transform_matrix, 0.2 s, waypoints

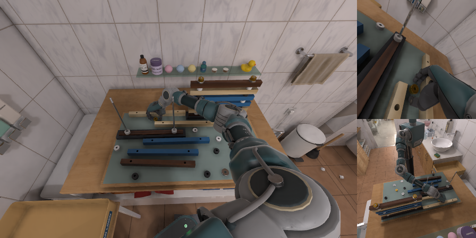R 658 -213 881, 0 0 -100, 69 72 0, 38, tips 14 20 124, 24 73 126, 6 74 125, -10 40 66, -21 39 60. Base. Head -32 50. Camera 120 -46 1519, 55 -34 -76, -53 -85 0
matrix: -0.723 0.691 0.004 0.658 0.691 0.723 -0.002 -0.213 -0.004 0.002 -1.000 0.881; gripper: 0.038; thumb: 0.014 0.020 0.124; index: 0.024 0.073 0.126; middle: 0.006 0.074 0.125; ring: -0.010 0.040 0.066; little: -0.021 0.039 0.060
base: 0.000 0.000 0.000
head: -0.559 0.865

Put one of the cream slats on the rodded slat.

matrix: -0.723 0.691 0.007 0.658 0.691 0.723 -0.003 -0.212 -0.007 0.003 -1.000 0.877; thumb: 0.015 0.021 0.124; index: 0.024 0.074 0.126; ring: -0.010 0.040 0.065
